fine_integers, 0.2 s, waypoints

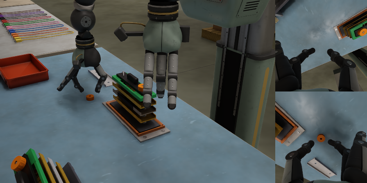R 497 -114 43, 1 1 -100, 80 -59 0, 38, tips 0 -29 145, 23 96 135, 0 27 146, -23 95 136. L 475 285 206, 1 0 -100, -59 -81 -1, 33, tips 0 27 145, 23 -103 129, 0 -25 147, -23 -100 132. Base. Camera 813 776 488, -44 -78 -45, -87 50 -1
49677,-11387,4266,-28015,-14141,-177,3811,0,-2885,14474,2303,9563,13522,0,2696,14627,-2303,9479,13578,47529,28545,20648,-29832,9661,-77,3348,0,2658,14481,2303,-10269,12898,0,-2460,14654,-2303,-9976,13173,0,0,0

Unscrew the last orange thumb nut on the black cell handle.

48837,-11808,7872,-29577,-10427,-118,3869,0,-2895,14474,2303,10164,13000,0,2788,14617,-2303,10231,12933,47518,28564,20644,-29824,9657,-94,3364,0,2593,14539,2303,-10252,12913,0,-2470,14594,-2303,-10288,12871,-8,-15,1
